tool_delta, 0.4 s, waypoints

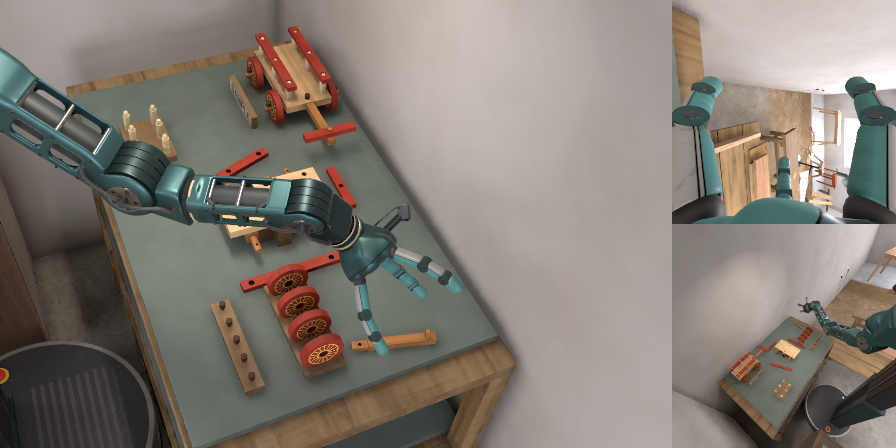R 194 971 670, 71 47 -52, -18 -59 -79, 148, tips 0 -84 153, 73 42 153, -73 42 153. Base. Camera 2040, 5 76 65, 100 -7 0

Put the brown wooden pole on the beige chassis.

R438444545500500500500t500500500m500500500 B500500500
